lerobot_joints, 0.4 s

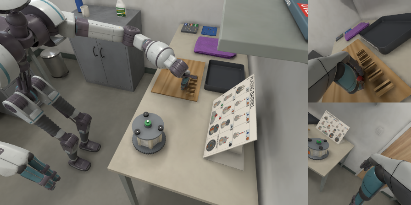R joints 26 66 36 129 72 -98 23, 515 -496 340, 0 0 -100, 100 0 0, 119, tips 21 -14 152, 30 130 154, 6 130 155. L joints 92 36 -72 75 37 -106 117, 854 341 31, 0 0 -100, -10 -99 0, 16, tips 22 -39 153, 34 -75 155, 9 -76 154. Torso joints 444. Base. Camera 915 -585 844, -20 65 -73, 96 27 -2
{"right_j1.pos": 26.1, "right_j2.pos": 65.9, "right_j3.pos": 35.6, "right_j4.pos": 128.7, "right_j5.pos": 72.4, "right_j6.pos": -98.3, "right_j7.pos": 22.9, "right_grip.pos": 100, "right_thumb_x.pos": 21.3, "right_thumb_y.pos": -13.6, "right_thumb_z.pos": 151.9, "right_index_x.pos": 30.0, "right_index_y.pos": 129.6, "right_index_z.pos": 153.6, "right_middle_x.pos": 5.7, "right_middle_y.pos": 130.3, "right_middle_z.pos": 154.5, "left_j1.pos": 92.0, "left_j2.pos": 35.5, "left_j3.pos": -72.2, "left_j4.pos": 74.7, "left_j5.pos": 37.3, "left_j6.pos": -106.0, "left_j7.pos": 116.7, "left_grip.pos": 14, "left_thumb_x.pos": 21.5, "left_thumb_y.pos": -39.0, "left_thumb_z.pos": 153.2, "left_index_x.pos": 33.7, "left_index_y.pos": -75.2, "left_index_z.pos": 154.8, "left_middle_x.pos": 8.7, "left_middle_y.pos": -76.1, "left_middle_z.pos": 154.3, "t1.pos": 443.7, "forward.pos": 0.0, "left.pos": 0.0, "turn_left.pos": 0.0}

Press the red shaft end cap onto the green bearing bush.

{"right_j1.pos": 26.1, "right_j2.pos": 65.8, "right_j3.pos": 35.6, "right_j4.pos": 128.8, "right_j5.pos": 72.4, "right_j6.pos": -98.3, "right_j7.pos": 22.9, "right_grip.pos": 100, "right_thumb_x.pos": 21.2, "right_thumb_y.pos": -13.5, "right_thumb_z.pos": 151.9, "right_index_x.pos": 30.0, "right_index_y.pos": 129.5, "right_index_z.pos": 153.6, "right_middle_x.pos": 5.7, "right_middle_y.pos": 130.2, "right_middle_z.pos": 154.5, "left_j1.pos": 92.4, "left_j2.pos": 35.7, "left_j3.pos": -71.8, "left_j4.pos": 75.3, "left_j5.pos": 37.4, "left_j6.pos": -106.7, "left_j7.pos": 116.5, "left_grip.pos": 0, "left_thumb_x.pos": 23.4, "left_thumb_y.pos": -58.0, "left_thumb_z.pos": 147.6, "left_index_x.pos": 32.0, "left_index_y.pos": -64.6, "left_index_z.pos": 152.1, "left_middle_x.pos": 8.7, "left_middle_y.pos": -67.5, "left_middle_z.pos": 151.7, "t1.pos": 443.7, "forward.pos": 0.0, "left.pos": -0.1, "turn_left.pos": 0.0}
